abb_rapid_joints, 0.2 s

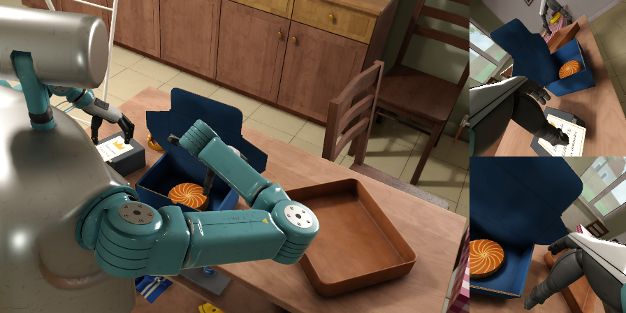R joints 79 30 -80 122 39 -97 84, 466 -74 947, 0 0 -100, 100 0 0, 96, tips 15 -12 123, 21 106 124, 4 106 125. L joints -4 51 11 132 67 -71 -13, 384 286 902, 6 -5 -100, -75 66 -8, 73, tips 15 4 125, 21 -85 125, 4 -85 126. Torso joints 291. Base. Camera -197 -653 1778, 59 49 -65, 69 -72 9
T_ROB_R: MoveAbsJ [79.4,29.7,-80.0,121.9,39.2,-96.8,84.4], vmax, fine, tool0;
T_ROB_R: g_MoveTo 96.0;
T_ROB_R: Set_thumb [15.0,-12.0,123.1];
T_ROB_R: Set_index [21.2,105.6,124.3];
T_ROB_R: Set_middle [4.0,106.3,125.3];
T_ROB_L: MoveAbsJ [-4.4,51.0,10.7,132.1,66.7,-70.6,-13.4], vmax, fine, tool0;
T_ROB_L: g_MoveTo 73.4;
T_ROB_L: Set_thumb [15.4,3.9,124.6];
T_ROB_L: Set_index [20.8,-84.5,125.3];
T_ROB_L: Set_middle [4.2,-84.5,125.5];
Set_torso [290.9];
Set_base [0.0,0.0,0.0];

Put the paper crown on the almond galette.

T_ROB_R: MoveAbsJ [79.3,29.6,-80.1,121.7,39.1,-96.7,84.3], vmax, fine, tool0;
T_ROB_L: MoveAbsJ [-6.2,52.5,16.3,124.6,72.2,-69.4,-20.2], vmax, fine, tool0;
T_ROB_L: g_MoveTo 52.7;
T_ROB_L: Set_thumb [15.4,-7.2,124.6];
T_ROB_L: Set_index [20.8,-72.5,125.3];
T_ROB_L: Set_middle [4.3,-72.5,125.5];
Set_base [-0.1,-0.3,0.0];
